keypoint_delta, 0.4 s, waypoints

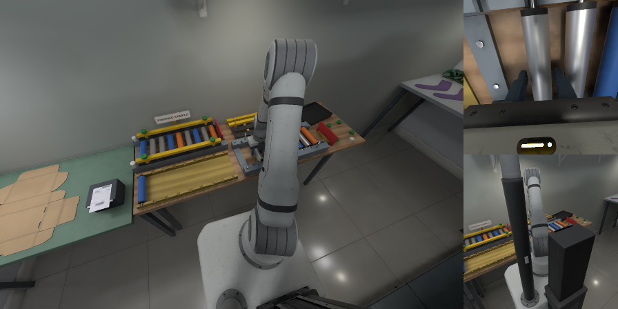R 141 702 556, 1 100 0, 94 -1 33, 42. Base. Camera 740, 0 79 61, 100 0 0

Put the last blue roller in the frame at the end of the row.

R495459496498500502498501502
